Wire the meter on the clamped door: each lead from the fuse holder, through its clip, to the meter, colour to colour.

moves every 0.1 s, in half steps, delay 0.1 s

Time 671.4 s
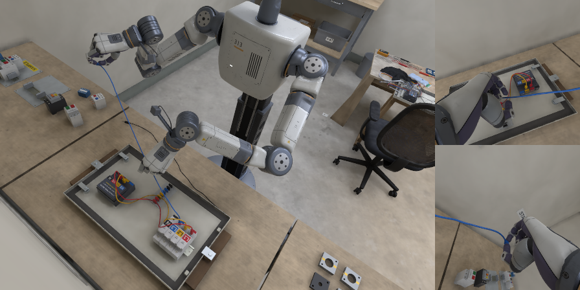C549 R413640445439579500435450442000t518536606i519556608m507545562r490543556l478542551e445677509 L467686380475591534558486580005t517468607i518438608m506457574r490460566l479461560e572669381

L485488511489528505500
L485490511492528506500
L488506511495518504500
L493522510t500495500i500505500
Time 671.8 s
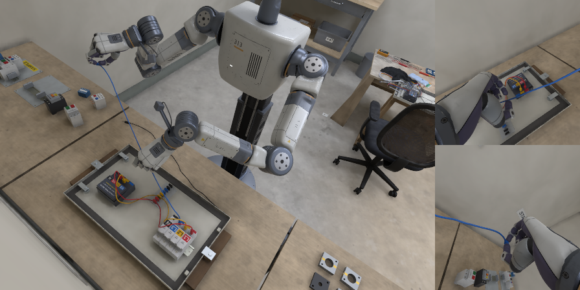C549 R413640445439579500435450442000t518536606i519556608m507545562r490543556l478542551e445677509 L464684382478592533571493570005t517468607i518438608m506457574r490460566l479461560e571668380

L494524509
L496514505i500505500
Li501505500
L500502500i501505500
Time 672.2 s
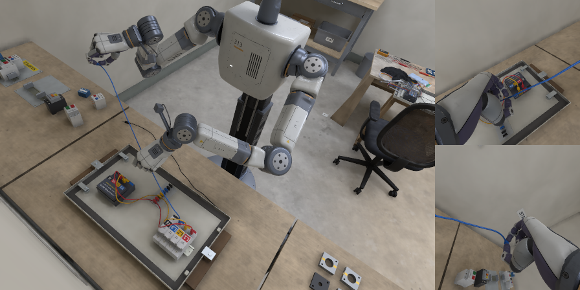C549 R413640445439579500435450442000t518536606i519556608m507545562r490543556l478542551e445677509 L463688383478592533572493569000t517463607i519444608m506457574r490460566l479461560e571669381

Lt500499500i501505500
Lt500498500i500505499
Lt500496500i500505499
Lt500495499i501505498
Lt500495499
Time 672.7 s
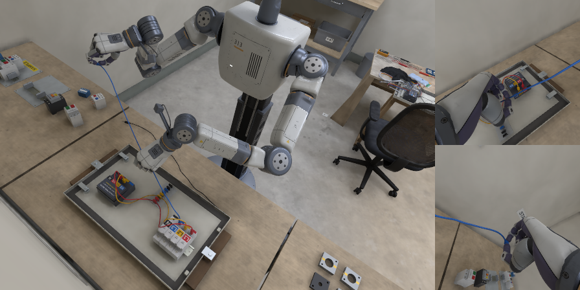C549 R413640445439579500435450442000t518536606i519556608m507545562r490543556l478542551e445677509 L463688383478592532571493570000t517461608i519448609m506457574r490460566l479461560e571669381

Lt500497498i501504498
L500502500t501495496i501506496m500500498r500500498l500500498
Lt501493495i501508494m500500497r500500497l501500497
Lm500500497r500500497
Lm500500497r500500497l501499497
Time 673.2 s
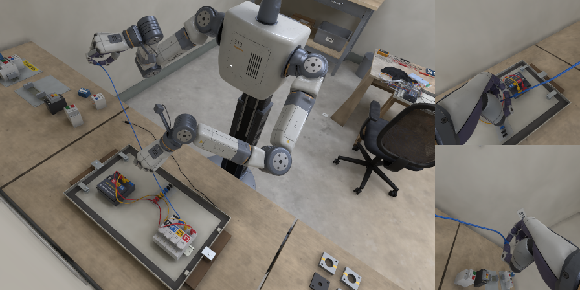C549 R413640445439579500435450442000t518536606i519556608m507545562r490543556l478542551e445677509 L463688383478592532571493570000t519461606i521449608m506457571r490460563l479461557e571669381

R502502499 L501500502m500500497r500500497
R500518493 L508508497495498496500i499507496m500500497r500500497l500500498
R500540483 L517518493489496491500m500500497r500500497l500500498
R499576468 L534536485480494482500m500500497l500500498
